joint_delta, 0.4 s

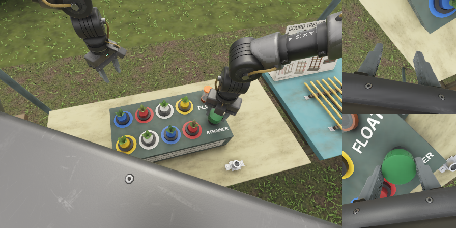R joints 101 0 -128 102 -50 4 -165, 464 -54 155, 0 1 -100, -11 -99 -1, 53. L joints 110 51 -124 112 -68 5 41, 469 381 236, 0 0 -100, -96 29 0, 53. Torso joints 834. Base. Camera 112 20 726, 46 15 -87, 31 -95 0

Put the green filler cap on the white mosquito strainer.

R500502498501499500498497 L500499500500500501500500 B500500500
